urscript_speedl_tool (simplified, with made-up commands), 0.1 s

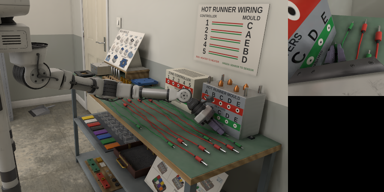R 355 487 985, 71 58 -40, -50 1 -87, 11. Base. Camera 505, 1 32 95, 100 -3 0

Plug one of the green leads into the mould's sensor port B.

speedl(in_tool([0.000, 0.000, 0.000, 0.00, 0.00, 0.00]), a=5)
rq_move(212)
set_base([0.000, 0.000, 0.00])
